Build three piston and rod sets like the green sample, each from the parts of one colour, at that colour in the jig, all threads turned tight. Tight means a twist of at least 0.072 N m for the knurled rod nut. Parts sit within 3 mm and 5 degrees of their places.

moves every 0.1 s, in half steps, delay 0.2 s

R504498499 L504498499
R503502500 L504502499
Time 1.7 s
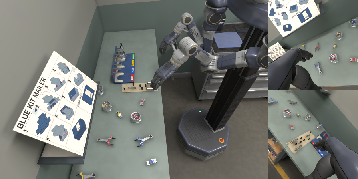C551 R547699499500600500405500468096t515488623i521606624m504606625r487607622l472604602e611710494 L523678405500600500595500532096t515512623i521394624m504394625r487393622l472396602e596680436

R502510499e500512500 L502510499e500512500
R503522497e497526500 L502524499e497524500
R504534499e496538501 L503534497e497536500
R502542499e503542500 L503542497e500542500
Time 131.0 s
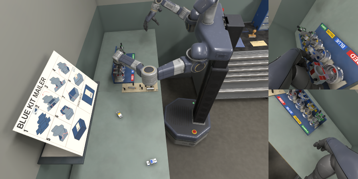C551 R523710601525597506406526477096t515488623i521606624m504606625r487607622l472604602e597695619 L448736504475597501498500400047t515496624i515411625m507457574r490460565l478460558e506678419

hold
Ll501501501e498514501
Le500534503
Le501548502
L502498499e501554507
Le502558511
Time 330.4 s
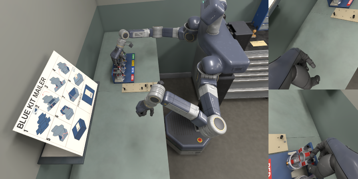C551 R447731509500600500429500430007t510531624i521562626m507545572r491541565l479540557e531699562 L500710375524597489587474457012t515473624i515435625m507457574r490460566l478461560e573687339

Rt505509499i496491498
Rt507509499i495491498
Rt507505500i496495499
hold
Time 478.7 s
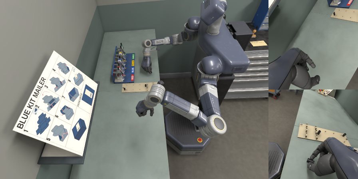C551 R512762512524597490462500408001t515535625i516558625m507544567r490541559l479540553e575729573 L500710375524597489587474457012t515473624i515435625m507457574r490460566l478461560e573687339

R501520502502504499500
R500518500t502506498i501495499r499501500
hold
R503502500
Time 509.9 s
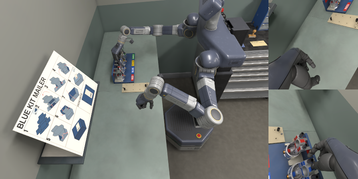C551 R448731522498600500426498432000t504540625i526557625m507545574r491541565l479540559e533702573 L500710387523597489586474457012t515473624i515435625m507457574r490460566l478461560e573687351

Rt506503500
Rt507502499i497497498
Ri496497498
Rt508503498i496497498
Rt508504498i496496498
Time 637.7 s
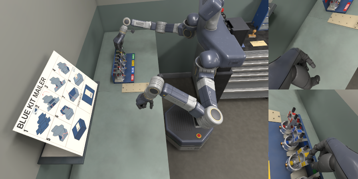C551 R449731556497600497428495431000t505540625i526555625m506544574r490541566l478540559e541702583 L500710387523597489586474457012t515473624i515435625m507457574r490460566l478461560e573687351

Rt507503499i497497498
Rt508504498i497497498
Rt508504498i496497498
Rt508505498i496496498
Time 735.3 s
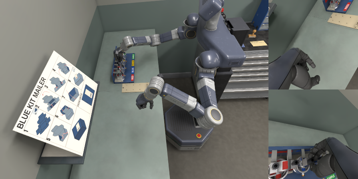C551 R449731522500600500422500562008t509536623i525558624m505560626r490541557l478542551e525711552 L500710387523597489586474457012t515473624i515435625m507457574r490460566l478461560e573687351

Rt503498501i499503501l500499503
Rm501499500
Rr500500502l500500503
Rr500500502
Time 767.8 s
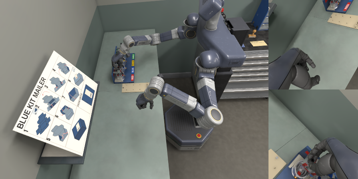C551 R448731499501600499400501491003t512538624i524555625m507558626r490540561l480539554e525711553 L500710387523597489586474457012t515473624i515435625m507457574r490460566l478461560e573687351

R503498503500510500500t509516494i498493498m500486493
Rt509517494l500501499
Rt509517494r499501499l500501499
Rt505509497i498496498m498493497r500501500
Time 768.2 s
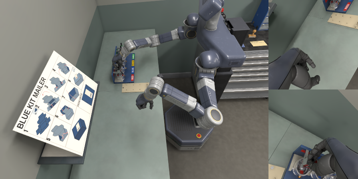C551 R448731498500600500403500524003t512538623i524555625m507558626r490541557l479540552e523710547 L500710387524597489586474457012t515473624i515435625m507457574r490460566l478461560e573687351

Rt499500500i500499500m499500500r500500501l500500501
R504498502t500499500i500501500m499502500r500499501l500499501
Rt500498500i500503500m500503500r500499500
Rt501497500i500504500m500503500
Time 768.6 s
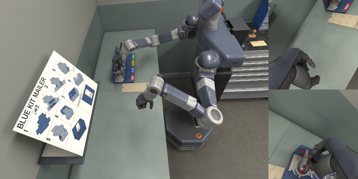C551 R448731498500600500403500524004t511538624i524555625m507558626r490541557l479541551e523709547 L500710387523597489586474457012t515473624i515435625m507457574r490460566l478461560e573687351

Rt501492500i500508500m500507499r500500502l501500502
Rt502493500i500508499m500505499l500500502
Rt503495500i499507499r500501505l500499505
Rt502498501i499503500r500500504
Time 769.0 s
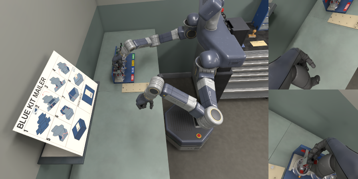C551 R448731498500600500403500524013t512534624i525560625m507563626r490540558l479540553e523709547 L500710387523597489586474457012t515473624i515435625m507457574r490460566l478461560e573687351

Rt502499501i499500501m500499500r500500502l501500504
Rr500500502l501500502
Rr500500502l500500502
hold
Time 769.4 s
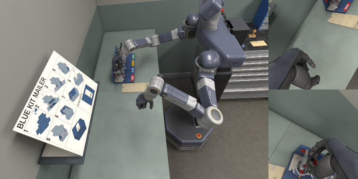C551 R448731498500600500403500524023t514528624i524566625m507566625r490541563l478539558e523709547 L500710387523597489586474457012t515473624i515435625m507457574r490460566l478461560e573687351

Rr500500502l500500501
hold
R503486503500498500500
R502464506500494500500e491476505
R502458511500478500500e496478520
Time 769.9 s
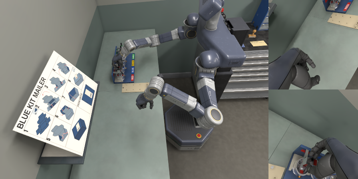C551 R448731498500600500403500524022t515528625i524565625m507565625r491541566l479539560e523709547 L500710387523597489586474457012t515473624i515435625m507457574r490460566l478461560e573687351

R501472520500456500500e506492534
R501486526499442498500
R500490527499438498500
R500492527498438501500
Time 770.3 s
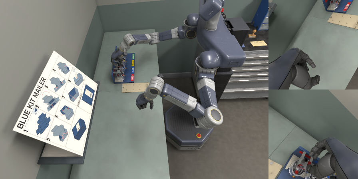C551 R448724501501600500400501500022t515528625i524565625m507565625r491541566l479539560e523706551 L500710387523597489586474457012t515473624i515435625m507457574r490460566l478461560e573687351

R501492526498438501500
R501490526500438500500
R500488524500436500500
R501492520498450501500
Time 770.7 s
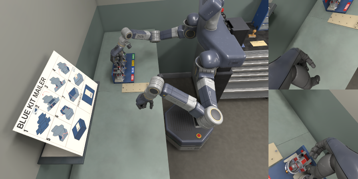C551 R448723506501600500408501460022t515528625i524565625m507565625r491541566l479539560e526707559 L500710387523597489586474457012t515473624i515435625m507457574r490460566l478461560e573687351

R502496511498476501500
hold
hold
hold
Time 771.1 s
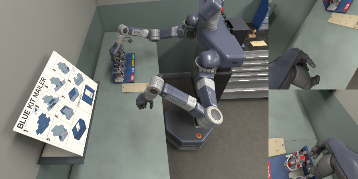C551 R447721510501600499427500431022t515528625i524565625m507565625r491541566l479539560e526705560 L500710387523597489586474457012t515473624i515435625m507457574r490460566l478461560e573687351

R503500500t500499500i500502500
Rt500491501i499512502m499492494
Rt500476502i498526502m498481477
Rt500468500i495533499m499479461
Rt500469497i495528496m499488463
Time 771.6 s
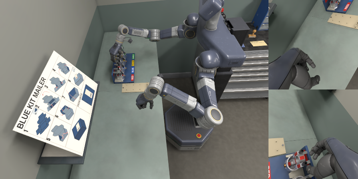C551 R447721509501600499427500431028t515524625i523573627m506560622r491541566l479539560e526705560 L500710387523597489586474457012t515473624i515435625m507457574r490460566l478461560e573687351

Rm501498473
Ri496506498m501500486
hold
hold
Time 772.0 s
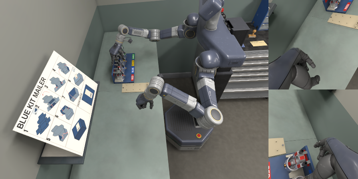C551 R447721509501600500427500431069t515490624i518605624m506544578r491541566l479539560e526705560 L500710387523597489586474457012t515473624i515435625m507457574r490460566l478461560e573687351

Ri499500500
hold
Rt500511501i499488501
Rt500516502i500483502
Rt500515501
Rt500512500i500488500
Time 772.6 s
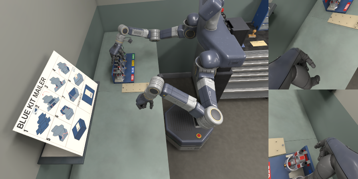C551 R447721509501600500427500431062t515494624i515598625m506543574r491541566l479539560e526705560 L500710387523597489586474457012t515473624i515435625m507457574r490460566l478461560e573687351

Rt500510500i500489500
Rt500513500i500489500
Rt500511500i500488500
Rt500510500i500488500
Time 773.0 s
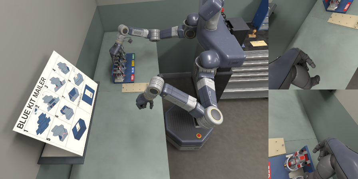C551 R447721509501600500427500431037t515510625i515582625m506543574r491541566l479539560e526705560 L500710387523597489586474457012t515473624i515435625m507457574r490460566l478461560e573687351

Rt500509500i500488500
Rt500509500i500494500
Rt500506500i500494500
Rt501506498i501492498l500500499
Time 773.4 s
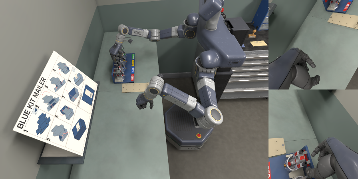C551 R447721509501600500427500431018t515523625i515568626m506543574r491541566l479539560e526705560 L500710387523597489586474457012t515473624i515435625m507457574r490460566l478461560e573687351

Rt500502500i500497500l501500500
Rt500506499i500494499
Rt501514496i502487496m500500498r500500498l500501498
Rt500501500i500502500m500501500r499500500l499500500
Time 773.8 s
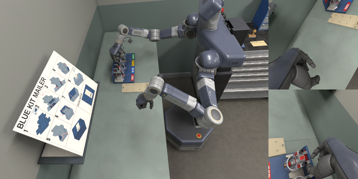C551 R447721509501600500427500431009t515529624i516562625m506543574r491541566l479539559e526705560 L500710387523597489586474457012t515473624i515435625m507457574r490460566l478461560e573687351

Ri499506501l500500501
Rl500500501
Rr500500501
hold
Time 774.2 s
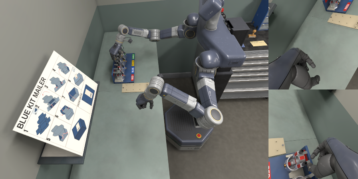C551 R447721509501600500427500431006t515532624i516562625m506544574r490540566l479539560e526705560 L500710387523597489586474457012t515473624i515435625m507457574r490460566l478461560e573687351

Rt500499500
R501506502501500502500
R503526503e504508505
R503542503
R503544503
R504536502
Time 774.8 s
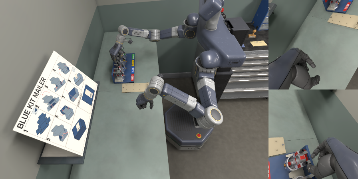C551 R447724509500600500427500431009t515530624i515563625m506544574r490540566l478539559e526706560 L500710387523597489586474457012t515473624i515435625m507457574r490460566l478461560e573687351

R504518502
hold
hold
hold
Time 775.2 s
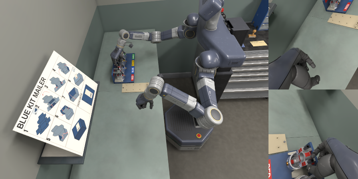C551 R447732509500600500427500431009t515530624i515563625m506544574r490540566l478539559e528710560 L500710387523597489586474457012t515473624i515435625m507457574r490460566l478461560e573687351

Rt500502500i500499500
Rt500504500i500496500
Rt500504500
Rt500504500i500496500
Rt500504500i501496500
Rt500501500i500499500
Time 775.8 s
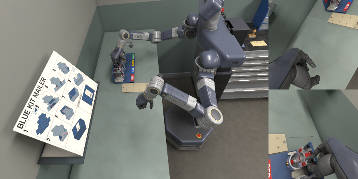C551 R447731509500600500427500431003t515533624i516559625m506544574r490540566l478539559e528710560 L500710387523597489586474457012t515473624i515435625m507457574r490460566l478461560e573687351

Rt500505498i501495498m500500499r500500498l501500499
Rt501509497i501491497m500500497r500500497l501500497
hold
Rt501509497i502491497m500500497r500500497
Rm500500497r500500497l501500498
Ri501491497m500500497l501500498
Rt500507498i500493498m500500497r500500497l500500498
Rt500504499i500496499m500500497l500500498
Rt500503499i500497499m500500497r500501498l500501498
Rm500500499l500501499
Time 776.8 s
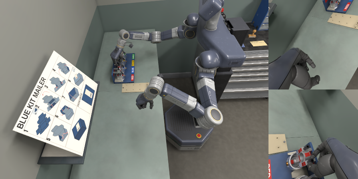C551 R447731509500600500427500432002t515534624i516558625m506544568r490540561l479540555e528710560 L500710387523597489586474457012t515473624i515435625m507457574r490460566l478461560e573687351

Rr500501500l500501500
Rt500504499m500499501l500500501
hold
Ri501496499
Rt501505499
Ri501495499
hold
Rt500505499
Rr500501500
hold
Rt501511497i501489497r500500501
Rt500502499i500498499m500500502l500500501
Rt500495500i500505500m500500503r500499502l500500502
Rt498495500i503505500m500500503r500499503l500500502
Rt493498500i507502500m500500503l500500502
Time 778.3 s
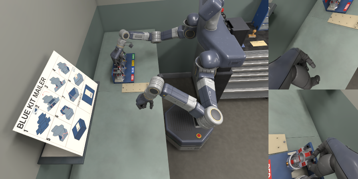C551 R447731509500600500427500431002t515534624i516558626m506543567r490541560l478540554e528710560 L500710387523597489586474457012t515473624i515435625m507457574r490460566l478461560e573687351

Rt489502500i510498500r500500502l501500502
Rt489505500i510495500m500500502r500500502
Rt494507500i505494500l500500502
Rt502509500i499492499m500500502
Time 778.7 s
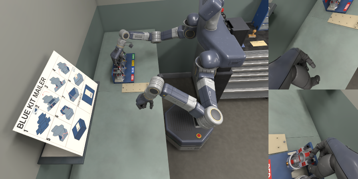C551 R447731509500600500427500431007t509531624i523562626m506543571r490540563l478540557e528710560 L500710387523597489586474457012t515473624i515435625m507457574r490460566l478461560e573687351

Rt508511499i495489497r500500501
Rt509510498i494489496
Rt509505499i496494498
Rr500500501
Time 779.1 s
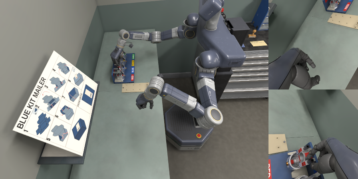C551 R447731509500600500427500431000t506539624i526553625m506543573r490540565l478540559e528710560 L500710387523597489586474457012t515473624i515435625m507457574r490460566l478461560e573687351

Rt509505499i497494498
Rt509506498
Rt510506498i497493497m500501501l501499501
Ri497493497
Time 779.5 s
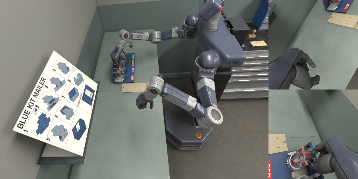C551 R447731509500600500427500431000t507539624i523554626m506543574r490540566l478540559e528710560 L500710387523597489586474457012t515473624i515435625m507457574r490460566l478461560e573687351

Rt510508497i497493496
hold
Ri498492497
Rt504496501i499504501
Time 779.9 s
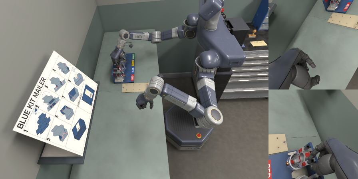C551 R447731509500600500427500431000t508537624i521555626m506544575r490540566l479539560e528710560 L500710387523597489586474457012t515473624i515435625m507457574r490460566l478461560e573687351

Rt503494501i500507501
Ri501506500
Rt498498500i504502500
Rt494502500i507498500
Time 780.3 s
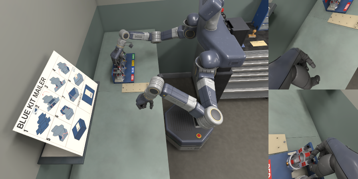C551 R447731509500600500427500431004t511533624i519559626m506544575r490540566l479539560e528710560 L500710387523597489586474457012t515473624i515435625m507457574r490460566l478461560e573687351

Rt492504500i508496500
Rt494505500i505495500
Rt500507500i500493499
Rt506509499i496490498
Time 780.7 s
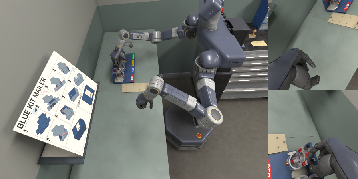C551 R447731509500600500427500432004t506533624i526560626m506544575r490540566l479539560e528710560 L500710387523597489586474457012t515473624i515435625m507457574r490460566l478461560e573687351

Rt509511498i494489496
Rt509506499i495493498
hold
Ri497494498
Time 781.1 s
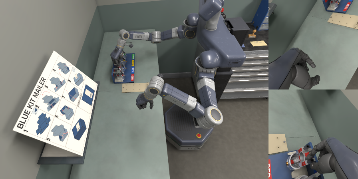C551 R447731509500600500427500432000t506539624i526553625m506544575r490540566l479539560e528710560 L500710387523597489586474457012t515473624i515435625m507457574r490460566l478461560e573687351

Rt509506499
hold
Rt509506498i498494497
hold
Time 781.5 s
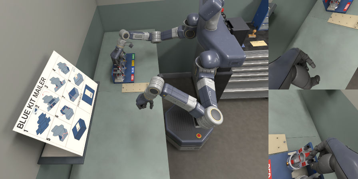C551 R447731509500600500427500431000t507538624i523554626m506544575r490540566l479539560e528710560 L500710387523597489586474457012t515473624i515435625m507457574r490460566l478461560e573687351

hold
Ri498494497
Rt501498500i500503500
Rt499496500i501505500
Rt498495500i502506500
Rt498497500i503503500
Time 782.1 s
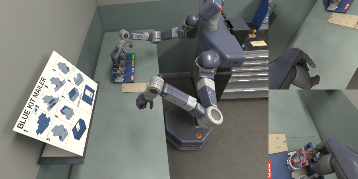C551 R447731509500600500427500431000t508537624i522555625m506544575r490540566l479539560e528711560 L500710387523597489586474457012t515473624i515435625m507457574r490460566l478461560e573687351

Rt497500500i504500500
Rt496503500i504498500
Ri503497500
Rt500505500i500496500
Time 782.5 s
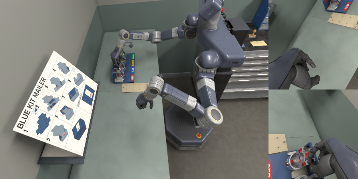C551 R447731509500600500427500432005t506532624i526560625m506544575r490540566l479539560e528710560 L500710387523597489586474457012t515473624i515435625m507457574r490460566l478461560e573687351

Rt505507500i497492499
Rt509510499i494489498
Rt510507499i495492498
hold
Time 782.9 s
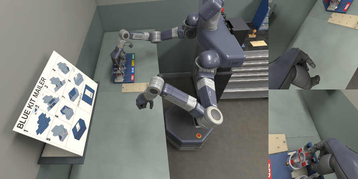C551 R447731509500600500427500431000t504538624i527555625m506544575r490540566l479539560e528710560 L500710387523597489586474457012t515473624i515435625m507457574r490460566l478461560e573687351

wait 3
Rt508506499
hold
Ri497494497
hold
Rt506509498i498492497
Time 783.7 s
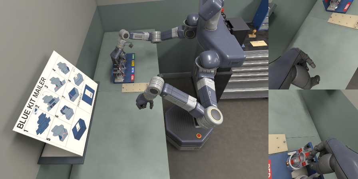C551 R447731509500600500427500431000t508538625i524553626m506544575r490540566l479539560e528710560 L500710387523597489586474457012t515473624i515435625m507457574r490460566l478461560e573687351

Rt503506498i500496498
Rt498500500i502502500
Rt496496500i503505500
Rt498495500i501505500
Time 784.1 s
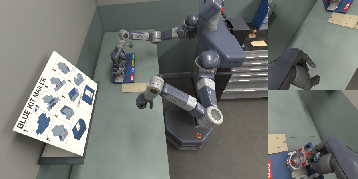C551 R447731509500600500427500431000t507538624i524554625m506544575r490540566l479539560e528710560 L500710387523597489586474457012t515473624i515435625m507457574r490460566l478461560e573687351

Rt503494500i498506501
Rt508494500i493505501
Rt510496500i491504500
Rt499501500i501500500
